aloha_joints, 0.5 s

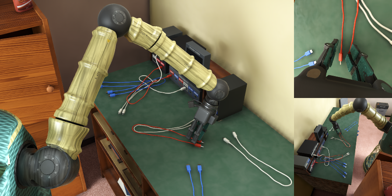R joints 132 13 -60 105 35 -70 40, 430 -674 859, -21 33 -92, 79 -49 -36, 35. Torso joints 496. Base. Camera -583 -614 1862, 78 11 -62, 11 -99 -3
[2.309, 0.228, -1.052, 1.830, 0.618, -1.217, 0.703, 0.31, 0.496, 0.000, 0.000, 0.000]

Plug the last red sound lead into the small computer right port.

[2.368, 0.096, -1.064, 1.962, 0.706, -0.939, 0.621, 0.55, 0.496, 0.000, 0.000, 0.000]
